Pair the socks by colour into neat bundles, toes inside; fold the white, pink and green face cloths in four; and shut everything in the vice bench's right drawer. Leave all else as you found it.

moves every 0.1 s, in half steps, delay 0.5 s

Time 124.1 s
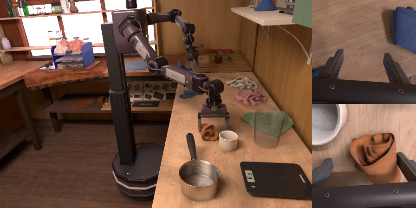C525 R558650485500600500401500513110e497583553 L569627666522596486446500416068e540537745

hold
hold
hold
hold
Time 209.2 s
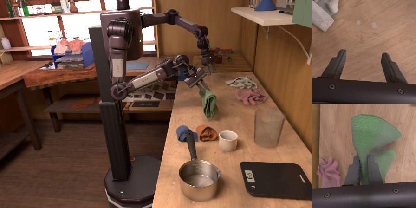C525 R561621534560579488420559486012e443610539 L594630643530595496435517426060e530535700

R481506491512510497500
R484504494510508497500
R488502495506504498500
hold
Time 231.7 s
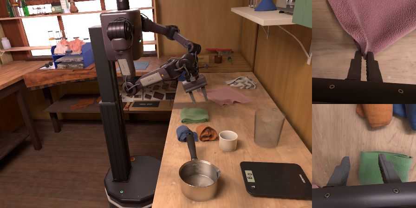C525 R548625514531595496405530495049e459611556 L562653624518598496478500402008e528562694

L476500505501500504500
L488500501
hold
hold
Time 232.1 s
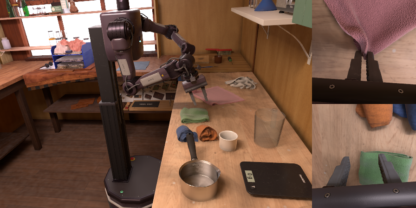C525 R548625514531595496405530495049e459611556 L549654627512599497479500402008e527561697

hold
hold
hold
L500500500
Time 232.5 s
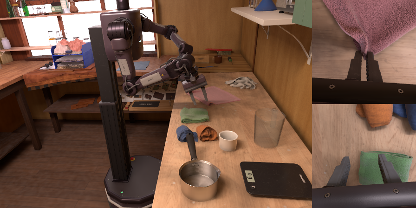C525 R548625514531595496405530495049e459611556 L545654628510599498479500402008e526562698

L502500499
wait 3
R501500504500496500500 L495500504
R507500509498490501500 L491500507500502500500
R513502517498482501500 L487498512501502502500
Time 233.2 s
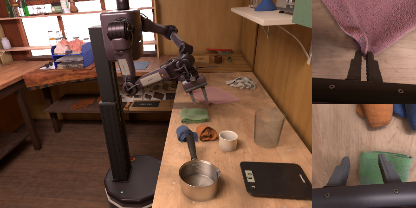C525 R548625514531595496405530495049e459611556 L545654628510600498478500402008e526562698

R517504524498476501500 L484498517501502502500
R520504528496472501500 L483498521501504504500
R520504528496472501500 L482500524
R520506526496472501500 L483498521501504502500
R520506526496472501500 L483498521501504504500
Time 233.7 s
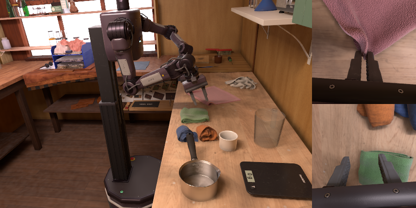C525 R550625515530595497405530490049e461610556 L544654628510600498478500403008e525562699

R520506526496472501500 L483498519501504504500
R517504524496474501500 L483500521501504502500
R517504524496474499500 L483500521501504502500
R517506524496472499500 L483500521501506504500
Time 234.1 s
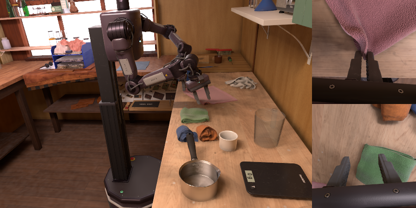C525 R554627521530596501409528470049e464610558 L541654633507600498476500403008e523561704

R515506523494472500500 L483500521501506504500
R514504521494474500500 L485502521501506502500
R514504521494474500500 L485502521501506502500
R514506521494474500500 L483502521501506504500
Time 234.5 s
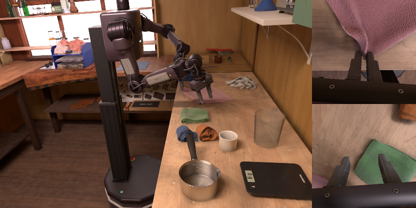C525 R559628526528596504417526451049e467609558 L538654638505600499473500404008e520560708

R514506521493474498500 L483502521501506504500
R514504519493474498500 L485502521502506501500e494490510
R512504520493474496500 L490500515502506501500
R513504517493474496500 L494500508
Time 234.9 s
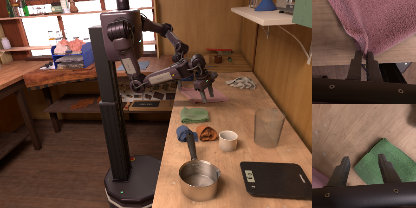C525 R563630532527596505430524433049e469609558 L535655643503600499468500405008e517559711

R511506518491476496500
R511506518490476494500 L496500501500500500497
R511506518492474494500 L498498499
R511504518492474494497 L498498499500500500508
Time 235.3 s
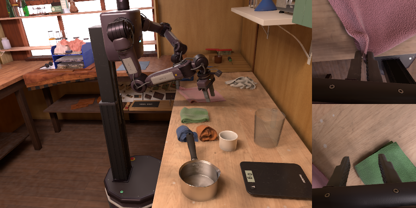C525 R567631537527596505445520419049e471608558 L532655648501600500464500407008e515557714

R511506518492474494500
R509506518492474494500 L498498499500500500521
R510506520493474496500 L498496499
R509506518493474496500 L498494501500502500533
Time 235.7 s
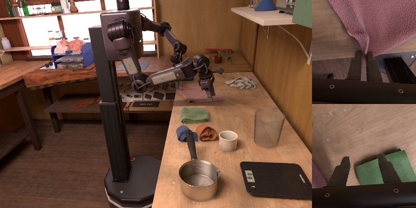C525 R570633540529596504460516410049e470608556 L531656648500600500463500407008e515557714

R510506520495472495500 L502486501
R510506522495472497500 L505476503499502498509
R510506522496472499500 L512464507499506496500
R510508522496472499500 L518456512499510496500
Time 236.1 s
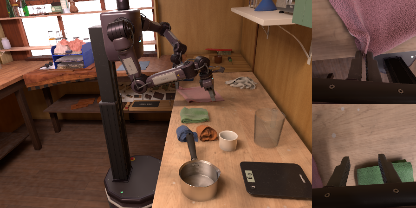C525 R573634545533594504483510402046e471608555 L531655648500600500463500407014e514557714

R511508524496472499500 L528460517498512494500
R509508525494472500500 L533468522498512494500
R509508525494472500500 L541476526497512497500
R508508523496472499500 L543482527497512497500
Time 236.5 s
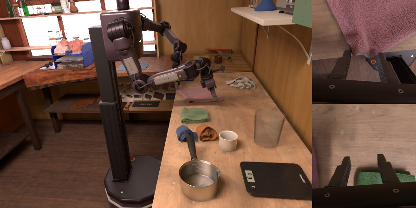C525 R576636550533594507504506400046e473608555 L532652649501600500462500408044e513554716

R509510525496472499500 L545486527499512496500
R511510526494472500500 L543488527499512496500
R509510525494472500500 L542492526499510496500
R507510525494472500500 L544492525499510496500
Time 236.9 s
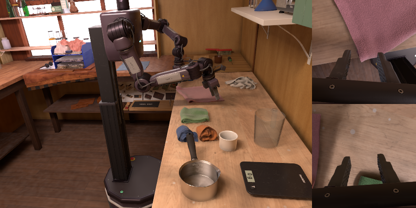C525 R578638555532594510523502403046e475607556 L538644653504600498454500411044e511551719

R508510527494472500500 L545492527499510498500
R509510526494474502500 L545494527499510498500
R509510526494474502500 L543496527499508498500
R507510525494474500500 L541498526499508498500e509492495
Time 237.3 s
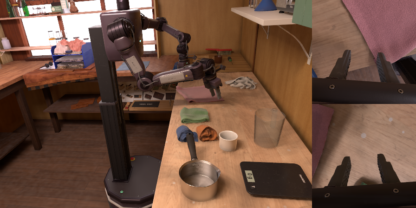C525 R581640561530595512544498410046e479606555 L548641659506600496446500416044e508548722

R503506518494480500500 L530498519499506498500
R501502510496488501500 L517496510499504498500
R499500504500494500500 L505498503
L500498500
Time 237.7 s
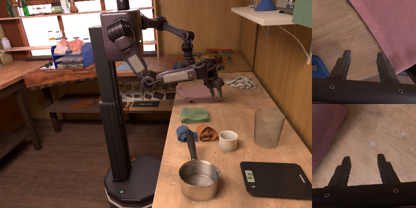C525 R583643567526596513562494422046e483604554 L559640665507600494440500420044e508547722

hold
hold
hold
hold
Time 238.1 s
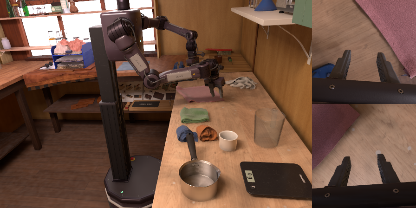C525 R585645572524596513573491432046e487602553 L566640670508599493436500423044e509546721

L497498497
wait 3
R499498502 L503498495
R502500506 L509498489
R508500514501500502500 L522500481
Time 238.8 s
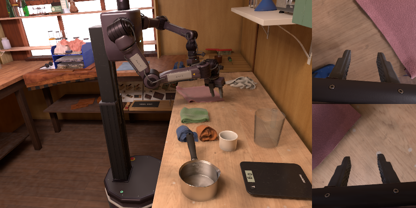C525 R585645572524596513573491433046e487602553 L567640670508599493436500423044e509546721

R514502519503500503500 L532502474501500502500
R515504523 L536506471
R513506525502500501500 L534510472
R511508526502502501500 L532512472502500499500
R511508526502500501500 L530514475
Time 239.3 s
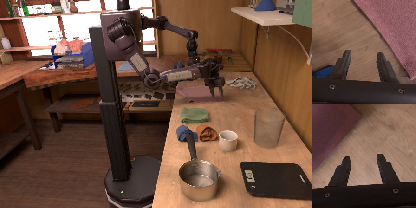C525 R586645573524596513573491433046e488601553 L568640669508599493436500423044e512547719

R511512526503500503500 L528520475502500501500
R513516525 L527524476
R513518525502500501500 L525528477502498501500
R511520524502500501500 L521530480
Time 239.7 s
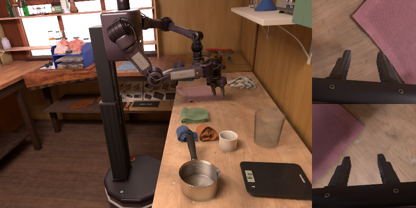C525 R590647579521596515573494432046e492599554 L577642663507600493436499423044e520549712

R509524525503500503500 L515534481502500501500
R507524519 L511536487
R504518513502500499500 L506528490
R500512506502500499500 L501516496500500500500
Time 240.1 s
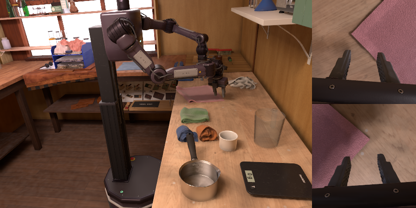C525 R593650585520597516573497432046e497595555 L584648658506600495436500423044e526552703

hold
R496498499 L498498499
hold
hold
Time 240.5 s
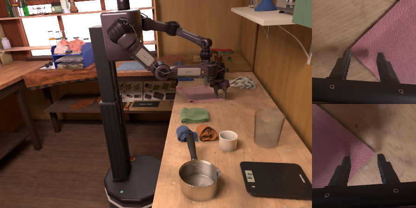C525 R595655589518597518573499432046e501592556 L587655654504600496436500423044e529555697

hold
hold
hold
R496496499
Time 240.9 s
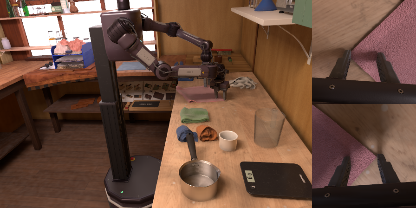C525 R596657591518597519573500432046e501592556 L588657654504600496436500423044e529557695

hold
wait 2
R494500500 L495500497
R490502503 L495504495
R490504503 L495506495
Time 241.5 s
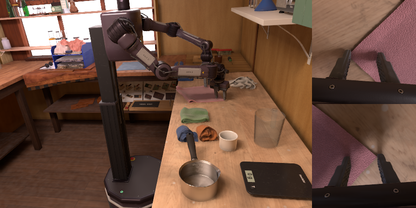C525 R596657591518597519573500432046e501592556 L588657654504600496436500423044e529557695

R494504502 L497506497
R496506501 L498506499
R498506501 L498506499
R498504499 L498506499
R498504499 L498508499
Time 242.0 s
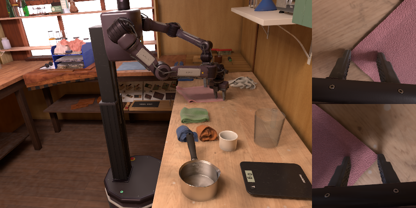C525 R595658591518597519573500432046e500592556 L587658653504600496436500423044e529557695

R498506499500500500494 L498506499501500502495
hold
R498506499500500500494 L498506499502500499500
hold
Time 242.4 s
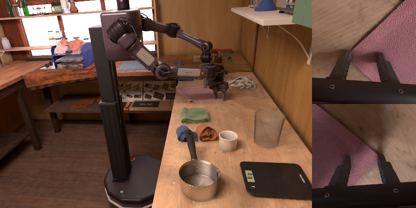C525 R595658592518597519573500432046e501592556 L587659653504600496436500423044e529558695

hold
R498504499
R498504499500500500494 L498506499500500500494
R498506499
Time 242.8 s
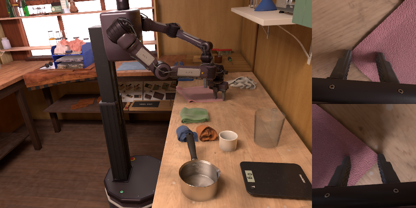C525 R595659592518597519574500432046e501592556 L587659653504600497436500423040e530558694

L498506501
hold
R499506496500502500494 L498506501502500499494
hold
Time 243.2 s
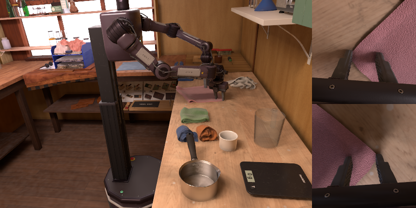C525 R595659592517597519574500432034e501592556 L587659653504600496436500423034e530558694

hold
R497506497
R497506497498500499494 L498506501500500500493
hold
hold
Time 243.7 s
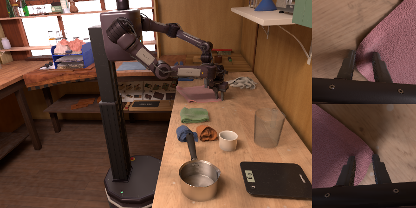C525 R595659592517597520573501432029e502591556 L587659653504600497436500423029e530558694

R497508497
R497508497500500500493 L499508502502500499494
hold
R498506494 L499506502
hold
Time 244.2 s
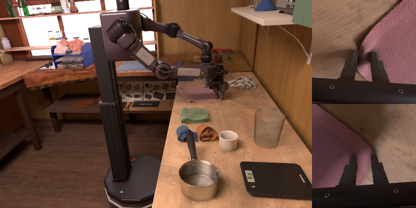C525 R595659592518597519573500432023e501592556 L587659653504600496436499423022e530558694

R498508494498500501494 L499506502500500500493
hold
hold
hold
R496508495500502500495 L497508503502500499496
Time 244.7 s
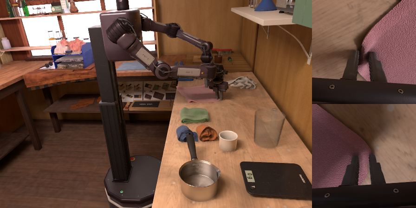C525 R595659592518596519574500432017e501592556 L587659653504600497436500423017e530558693

hold
L497506505
hold
hold
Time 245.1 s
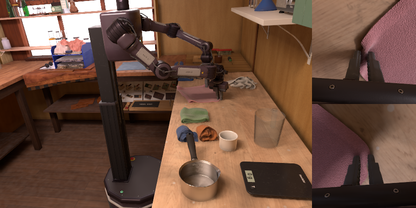C525 R595659592518597519574500432013e502591556 L588659653504600496436499423011e530558693

R498506492
hold
hold
R496508495 L497508505
hold
L497506505
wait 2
L497508505
hold
L497506505
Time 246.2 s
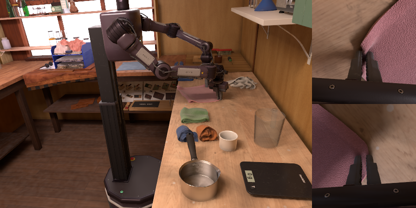C525 R595659592518596519573500432008e501592556 L588659653504600496436499423007e530558694

hold
hold
L497508505
hold
hold
L497506505
hold
hold
L497508505
hold
hold
L497506505
hold
hold
L497508505
hold
L497506505
hold
hold
L497508505
hold
L497506505
hold
hold
L497508505
hold
L497506505
hold
hold
L497508505
hold
L497506505
hold
hold
hold
L497508505
hold
hold
L497506505
hold
hold
L497508505
hold
L497506505
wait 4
R496504495494500500500 L497502503503500497500
R495496495489500499500 L497494503502500493500
R490480494481502497500 L496478499502500485500
R486462496474504495500 L494458493504502476500
R484446496475506491500 L492442488503504472500
R481440493478506488500 L493436481503506472500
R482438486485506483495 L495436476501506473500
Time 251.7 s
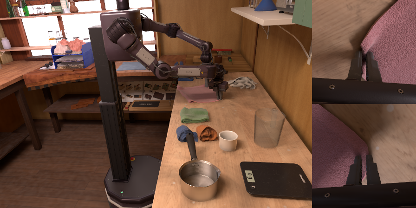C525 R595658592518597516573497432007e501592556 L588659653506600496436501423007e529558695

R483440484492506479500 L499438473501506475500
R484442480498506478500 L497440474500508477500
R481440476500504477500 L497442474500508479500e494480514
R481442476502502479500 L497444476501506481500
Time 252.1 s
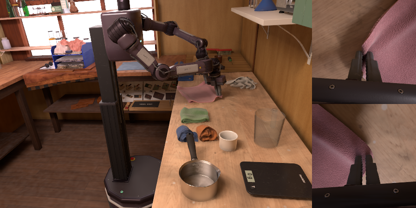C525 R593650592523597499570482431006e499594555 L587649651522597498436513425006e525555703

R488464487503502487500 L498464484501504487500
L496488495
L498500501
R500500500 L500500500
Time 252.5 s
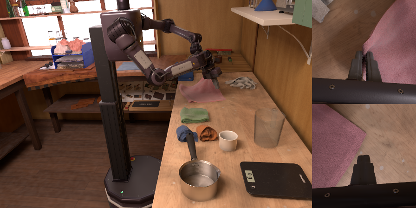C525 R589636588538592492563468430000e493599548 L587636646540592496435525428006e521551709

hold
hold
hold
R497504497e504504501 L498504499e503508497
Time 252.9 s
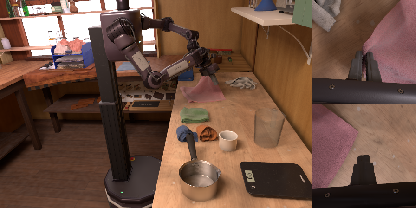C525 R587630586545589493560464429000e489601543 L586630643547588495436531430006e520549711

R498520499e504518501 L498518499e503522497
R499536498e504532501 L498536499e503536497
R499546498e504538499 L498546499e503544497
R498548499e504538499 L498548499e503546495
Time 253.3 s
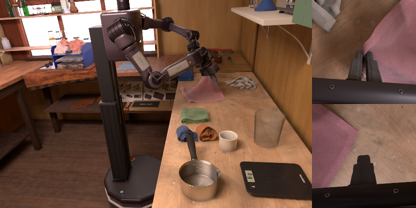C525 R587630586545589493560464429000e489601543 L586630643547588495436530430006e520548711

R498544499e504538499 L498544499e503544497
R498538499e502538501 L498538499e503542497
R498530499e503538503 L498530499e503538497
R496518499e506532507 L498518501e504530499
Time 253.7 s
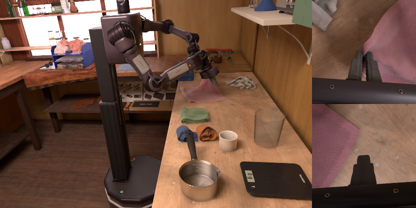C525 R588638586545589493560464429000e489607542 L586637643547588495435530430006e520555711

R498504499e505514505
hold
L497498497
hold
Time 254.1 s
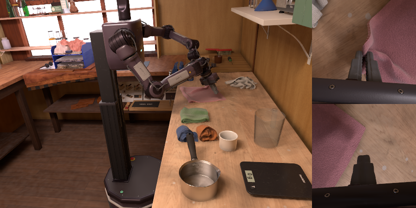C525 R588646586545589493560464429000e489614542 L586646643547588495435530430006e520562711

hold
hold
R501498502501500502510
R505500505504498507521
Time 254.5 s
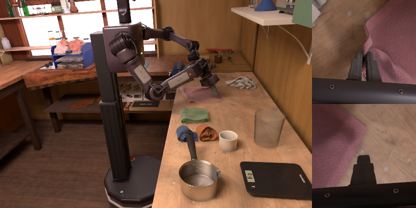C525 R588647586545589493560464429000e489618543 L587647643547588495436530430006e520566711

R513500511506496513500
R521502517508494521534
R524506520506494523500
R520510521507494525522
R519510517505494526500
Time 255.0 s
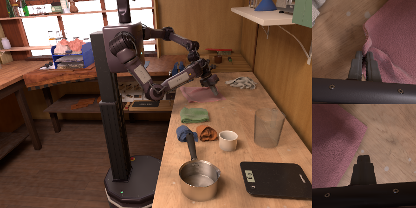C525 R588647586545589493560464428000e489618543 L587647643547588495436530430006e520566711

R517514518505494526505
R517524516503494524500
R514530515502496522500
R509524510502498516500
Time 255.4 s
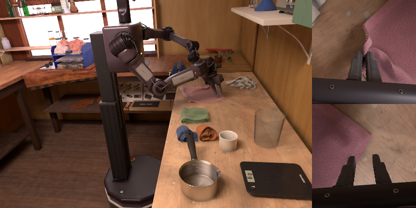C525 R593649590529596499568479430041e498612557 L587648643547588495436530430006e520566711

R501516504500498508500
hold
R495500497
hold
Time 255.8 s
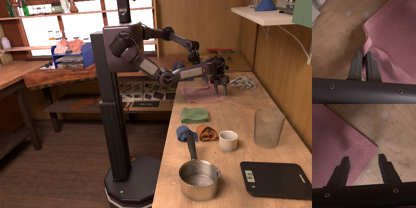C525 R597653594512599503573493432049e507603562 L587647643547588495436530430006e520566711

L498498499
hold
hold
R495500497
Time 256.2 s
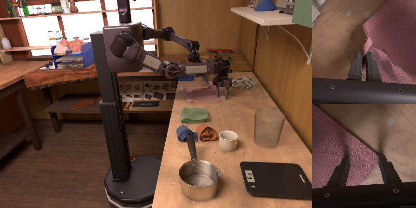C525 R599657596503600504575500433049e512594564 L587648643547588495436530430006e520566711

R495502497
R495506497
R497506497
R497504497
R495504497
R495506497500500500495
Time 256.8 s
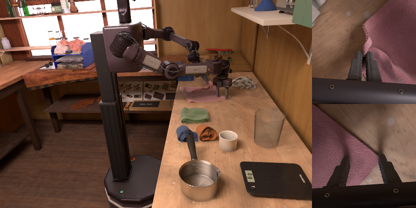C525 R599657596504600504575500433049e512594564 L587647643547588495436530430006e520566711

R495506497
R495508497
hold
hold
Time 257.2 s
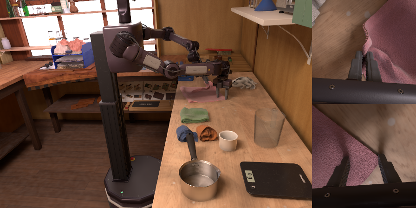C525 R599659596504600504575500433049e513594564 L587647643547588495436530430006e520566711

hold
R495508497500500500494
hold
R495506497
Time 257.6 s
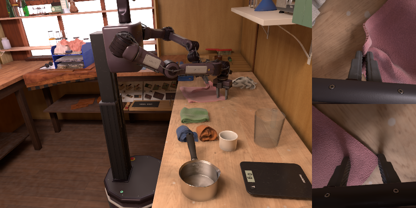C525 R599659596504600504575500434045e513593564 L586647643547588495436530430006e520566711

hold
R495506497500500500494
hold
hold
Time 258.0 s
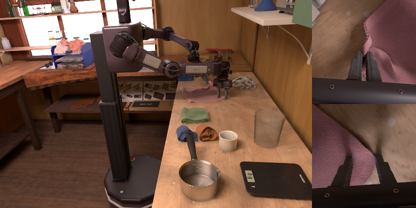C525 R599659596503600504575500434039e513593564 L586647643547588495436530430006e520566711

hold
R493506498499500498494
hold
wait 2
R495508497500500500494
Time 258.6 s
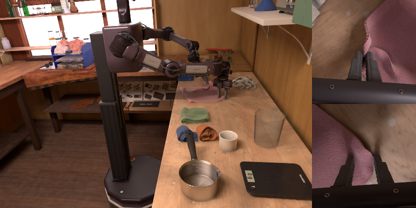C525 R599659596503600504575500434034e514593564 L586647643547588495436530430006e520566711

hold
hold
R495506495
R493506496500500500494
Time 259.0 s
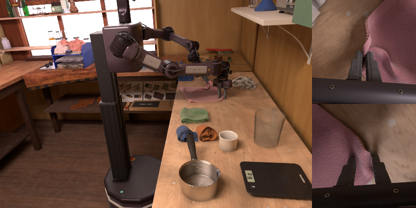C525 R599659596504600504575500434028e513593564 L586647643547588495436530430006e520566711

hold
hold
hold
R495508497500500500494
